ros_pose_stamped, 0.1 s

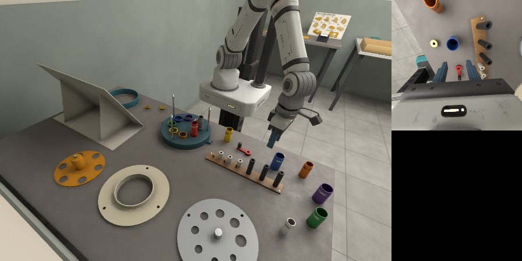R 396 397 124, 0 -1 -100, 100 -9 1, 45. Base. Camera 990 458 578, -64 -44 -63, -60 80 5
pose: {position: {x: 0.3957, y: 0.3969, z: 0.1239}, orientation: {x: 0.738, y: 0.675, z: -0.003, w: 0.006}}
gripper: {position: 0.0449}
base: {forward: 0.0000, left: 0.0000, turn_left: 0.000}

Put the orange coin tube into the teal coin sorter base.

pose: {position: {x: 0.3853, y: 0.4477, z: 0.1137}, orientation: {x: 0.738, y: 0.675, z: -0.001, w: 0.004}}
base: {forward: 0.0002, left: 0.0000, turn_left: 0.000}
